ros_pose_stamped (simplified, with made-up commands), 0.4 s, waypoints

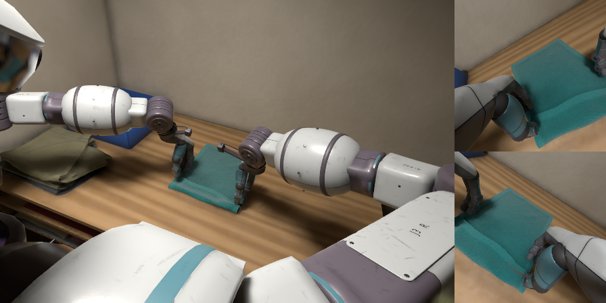R 656 -107 39, -29 6 -96, 96 3 -28, 34, tips 21 31 153, 30 85 155, 6 85 154. L 679 127 42, -28 -8 -96, -96 2 28, 35, tips 22 -30 153, 30 -85 155, 6 -86 155. Base. Camera 18 -248 683, 77 24 -58, 36 -93 9
right_pose: {position: {x: 0.6559, y: -0.1072, z: 0.0393}, orientation: {x: -0.692, y: -0.707, z: 0.078, w: 0.125}}
right_gripper: {position: 0.0342}
right_thumb: {thumb_x: 0.0213, thumb_y: 0.0308, thumb_z: 0.1531}
right_index: {index_x: 0.0297, index_y: 0.0855, index_z: 0.1547}
right_middle: {middle_x: 0.0057, middle_y: 0.0853, middle_z: 0.1542}
left_pose: {position: {x: 0.6785, y: 0.1273, z: 0.0425}, orientation: {x: 0.695, y: -0.704, z: -0.071, w: 0.129}}
left_gripper: {position: 0.0349}
left_thumb: {thumb_x: 0.0218, thumb_y: -0.0302, thumb_z: 0.1535}
left_index: {index_x: 0.0298, index_y: -0.0852, index_z: 0.1545}
left_middle: {middle_x: 0.0060, middle_y: -0.0857, middle_z: 0.1546}
base: {forward: 0.0000, left: 0.0000, turn_left: 0.000}

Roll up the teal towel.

right_pose: {position: {x: 0.6556, y: -0.1074, z: 0.0392}, orientation: {x: -0.691, y: -0.706, z: 0.083, w: 0.131}}
right_gripper: {position: 0.0277}
right_thumb: {thumb_x: 0.0213, thumb_y: 0.0343, thumb_z: 0.1526}
right_index: {index_x: 0.0297, index_y: 0.0820, index_z: 0.1542}
right_middle: {middle_x: 0.0057, middle_y: 0.0843, middle_z: 0.1542}
left_pose: {position: {x: 0.6779, y: 0.1203, z: 0.0429}, orientation: {x: 0.683, y: -0.721, z: -0.052, w: 0.101}}
left_gripper: {position: 0.0272}
left_thumb: {thumb_x: 0.0218, thumb_y: -0.0347, thumb_z: 0.1530}
left_index: {index_x: 0.0298, index_y: -0.0822, index_z: 0.1545}
left_middle: {middle_x: 0.0060, middle_y: -0.0833, middle_z: 0.1546}
base: {forward: -0.0003, left: 0.0002, turn_left: 0.000}
